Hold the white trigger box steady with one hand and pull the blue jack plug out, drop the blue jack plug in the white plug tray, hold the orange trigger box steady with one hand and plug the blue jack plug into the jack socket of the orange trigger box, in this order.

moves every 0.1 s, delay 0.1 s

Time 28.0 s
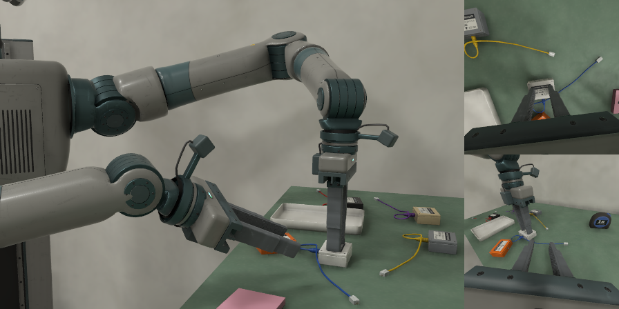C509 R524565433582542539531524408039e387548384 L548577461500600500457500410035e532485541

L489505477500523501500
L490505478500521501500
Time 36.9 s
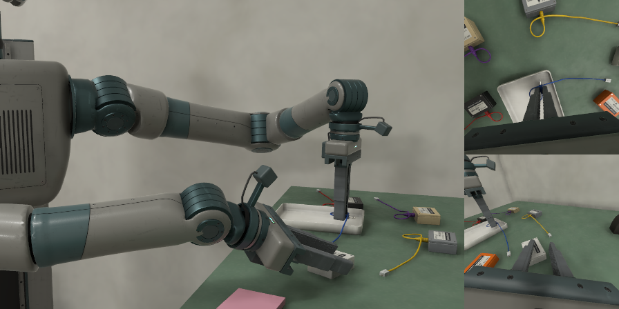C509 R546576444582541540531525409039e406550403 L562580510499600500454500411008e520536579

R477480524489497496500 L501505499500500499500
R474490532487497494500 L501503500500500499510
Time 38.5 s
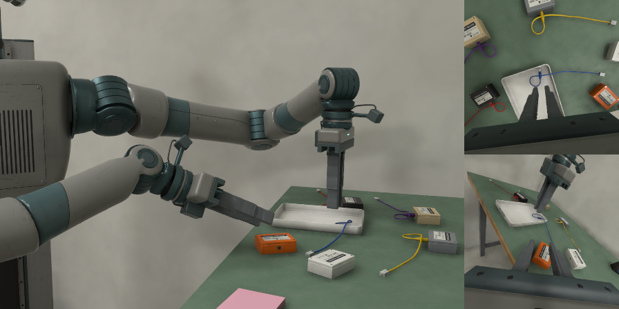C509 R518570482586542528543467416039e402557402 L558571511501600500454500411018e519534581

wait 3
L498498501
hold
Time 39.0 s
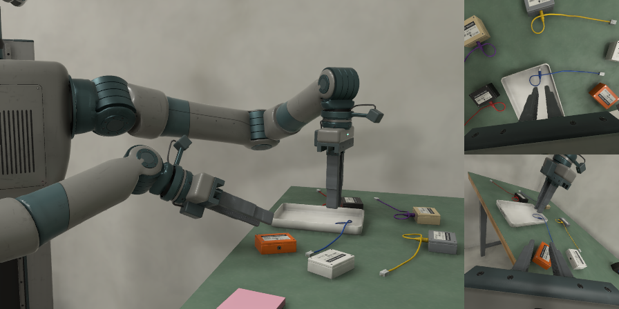C509 R518571482586542528543467416039e402557402 L558571512500600500454500411018e519534581

hold
L498499500
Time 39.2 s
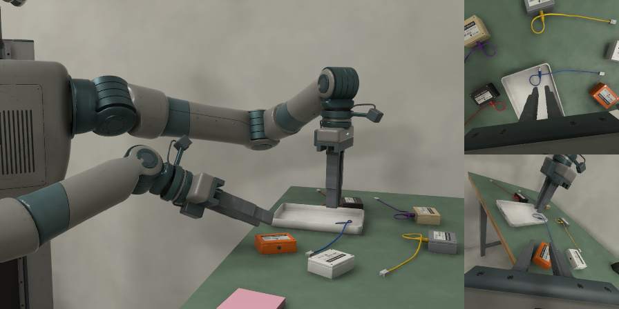C509 R518570482586542528543467416039e402557402 L557571512500600500454500411018e519535581

L498499500
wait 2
R500500501499500500500 L500500500500501500500
R501502501 L502502499500502500500
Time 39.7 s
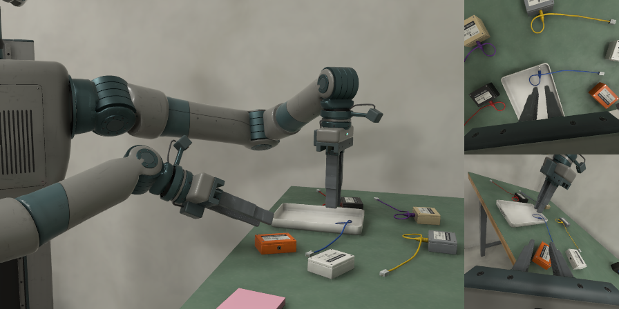C509 R518571482586542528543467416039e402557402 L557571512500600500454500411018e519535581

R504506502 L505507498500505500500
R507511503 L509512496500507500500
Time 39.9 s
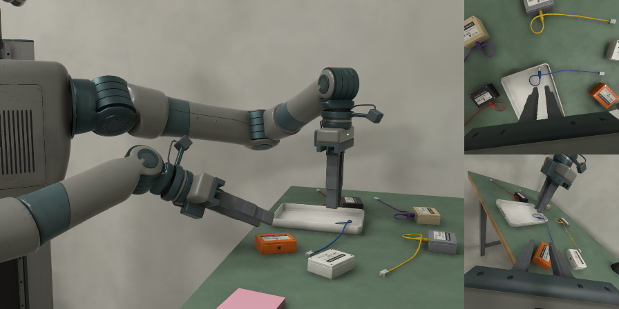C509 R518571482586543527543467416039e402557403 L558572511500600500453500412018e519534580

R507514502 L510516496500508500500
R504514502 L508517497500506500500
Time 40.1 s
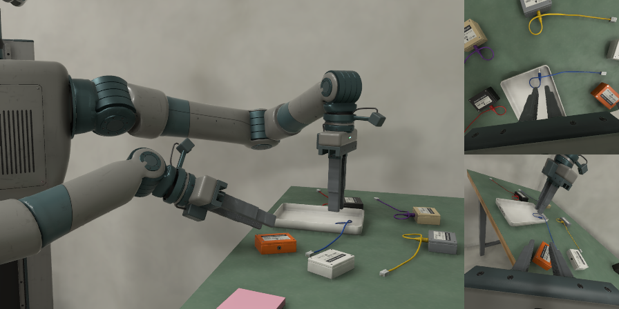C509 R520573482586543527543467416039e403558404 L560574511500600500449500414018e520534580

R501514501 L505516498
R499513501 L502514499500502500495
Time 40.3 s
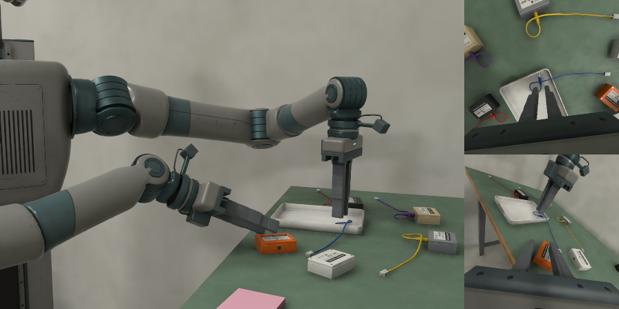C509 R521576483586543527543467416039e403560405 L561578510499600501446500416018e520534580

R498513500 L502511498
R499517500 L504508497
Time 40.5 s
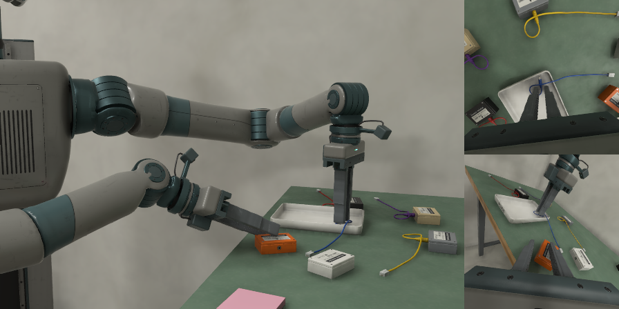C509 R521577483587541528543466416040e402562405 L562580510499600501445500417013e520534580

R499519499500500502500 L505505496
R499520499 L505503497
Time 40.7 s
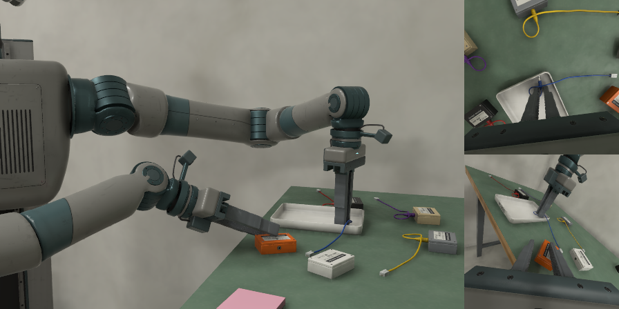C509 R521577483588539528542464417041e401563406 L563581509499600501444500417013e520533579

R499520499 L504502498
L503501498
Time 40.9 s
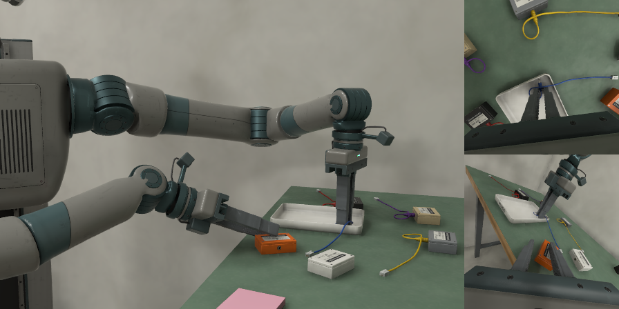C509 R521577483589537528542463417041e401564406 L564582508499600501445500417013e521532579

R499520499 L501501499
hold
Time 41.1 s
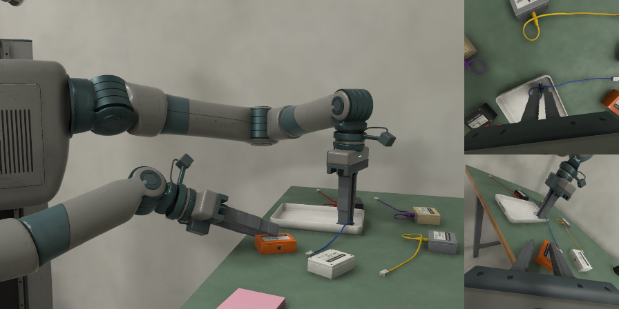C509 R521577483589537527541462417041e401565406 L564582508499600501445500417013e521532578

L500500500500500499487
hold
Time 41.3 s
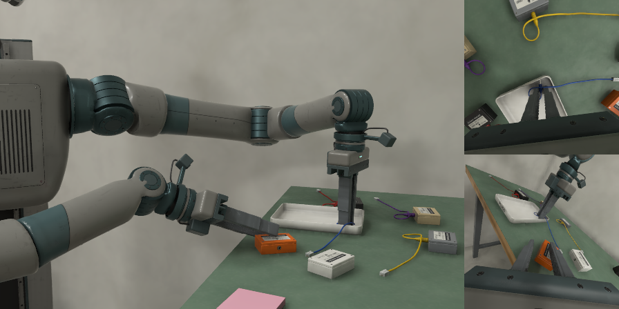C509 R521577483589537527541462417041e401565406 L564583508500600501445500417013e521532578

hold
hold
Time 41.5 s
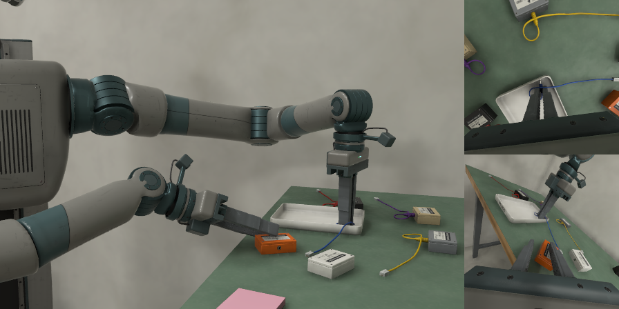C509 R521577483589537527541462417041e401565406 L564583508500600501445501417008e521532579

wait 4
L501500501
L502500500
hold
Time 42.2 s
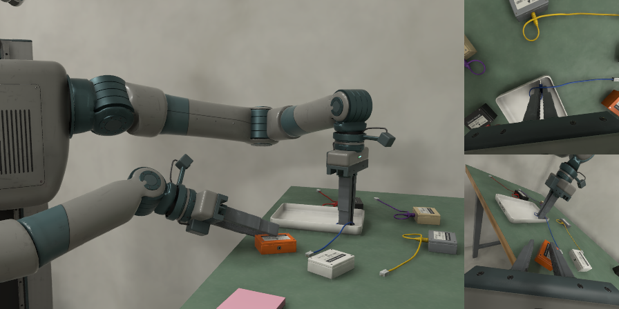C509 R521577483589537527541462417041e401565406 L564582508500600500445501417008e521532579

hold
L500500500
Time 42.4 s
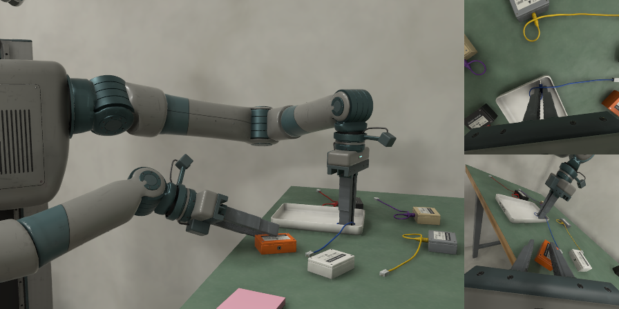C509 R521577483589537527541462417041e401565406 L564583508500600501445501417008e521532578

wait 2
L499497501
L499493501
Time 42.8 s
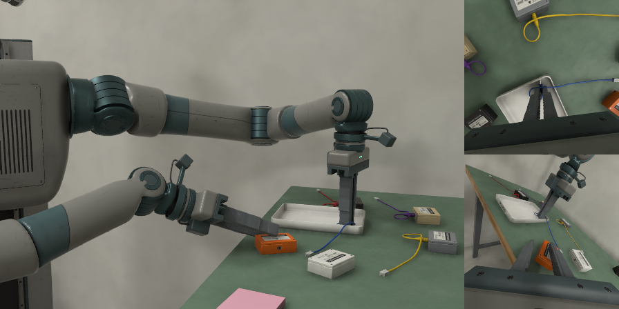C509 R521577483589537527541462417041e401565406 L564582508500600501445501417008e521532578

L497483501500498500500
L494473500500496501500
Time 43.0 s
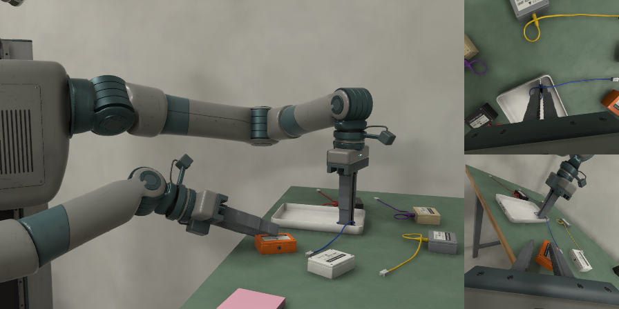C509 R521577483589537527541462417041e401565406 L564580508500600501445501416008e521532578

L489471493500488500500
L484477484500477500500
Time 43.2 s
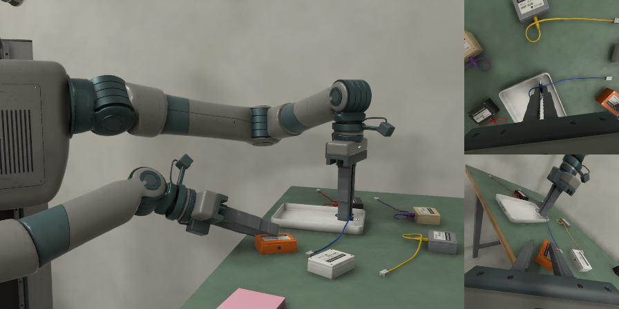C509 R521577483589537527541462417041e401565406 L562575508500600500450500414008e522532578

L481486476500467500500
L480493472500463501500e509481489
